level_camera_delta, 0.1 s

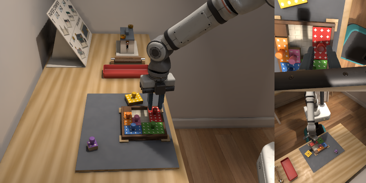R 85 570 767, 0 100 0, 98 0 21, 26. Camera 639, 2 55 83, 100 -4 0

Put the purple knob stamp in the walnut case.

R482479486500482500518
